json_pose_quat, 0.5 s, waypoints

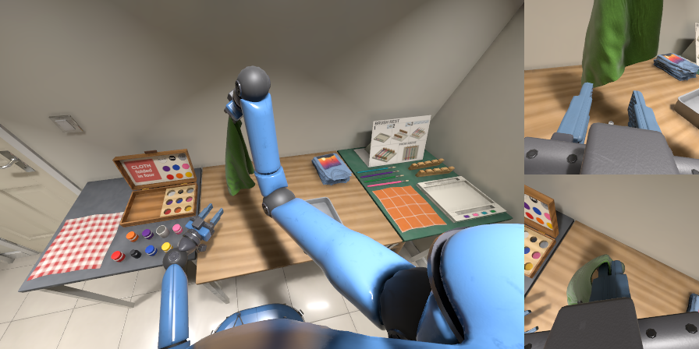R 679 -29 536, 70 18 -69, 51 -81 30, 2. L 526 109 203, 81 -58 -7, -58 -81 0, 44. Base. Camera 108 -14 845, 66 -12 -74, -18 -98 0
{"right": {"position": [0.679, -0.029, 0.536], "rotation": [0.035, 0.866, 0.310, 0.392], "gripper": 0.002}, "left": {"position": [0.526, 0.109, 0.203], "rotation": [0.208, 0.696, -0.224, 0.650], "gripper": 0.044}, "base": [0.000, 0.000, 0.000]}

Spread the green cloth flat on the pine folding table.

{"right": {"position": [0.685, -0.026, 0.536], "rotation": [-0.020, 0.911, 0.157, 0.381], "gripper": 0.000}, "left": {"position": [0.528, 0.104, 0.197], "rotation": [0.197, 0.695, -0.208, 0.660], "gripper": 0.041}}
